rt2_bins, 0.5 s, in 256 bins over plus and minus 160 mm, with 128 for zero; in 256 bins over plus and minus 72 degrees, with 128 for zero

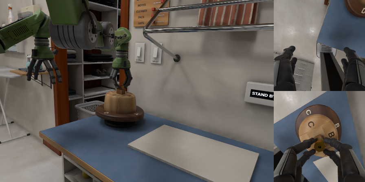R 612 -89 208, -1 0 -100, 73 -68 0, 21, tips 18 -18 146, 18 19 147, -18 18 146, -18 -19 147. L 349 170 250, 0 0 -100, 0 -100 0, 126, tips 18 74 147, 18 -74 147, -18 -74 147, -18 74 147. Base. Camera -302 -556 403, 90 37 -21, 39 -92 4

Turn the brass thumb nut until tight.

0 128 129 128 129 128 121 237 128 133 128 128 123 128 128 124 128 128 134 129 128 128 128 128 128 128 0 128 128 128 128 128 128 128 128 128 128 128 128 128 128 128
